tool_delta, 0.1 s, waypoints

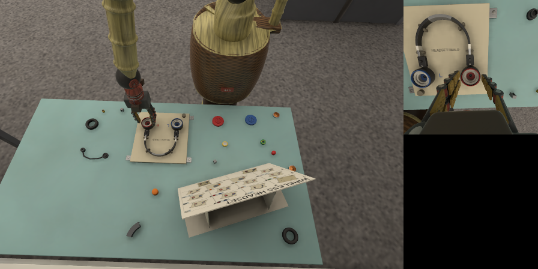R -241 825 508, 0 100 0, -100 0 2, 57. Base. Camera 887, 2 88 47, 100 -2 0

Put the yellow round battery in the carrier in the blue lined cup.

R500490490499500500482 B500500500
